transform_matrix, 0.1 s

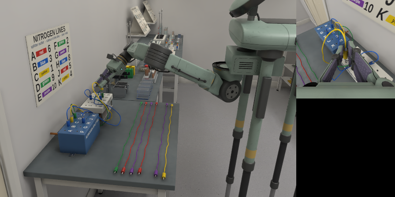R 823 -43 985, 54 60 -59, 76 -65 4, 12. Base. Camera 417 1201 1443, 12 -91 -38, -99 -14 1
matrix: 0.366 0.758 0.540 0.823 0.470 -0.651 0.595 -0.043 0.803 0.036 -0.595 0.985; gripper: 0.012
base: 0.000 0.000 0.000

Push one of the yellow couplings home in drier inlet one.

matrix: 0.341 0.627 0.700 0.843 0.342 -0.777 0.529 -0.039 0.875 0.059 -0.480 0.986; gripper: 0.000
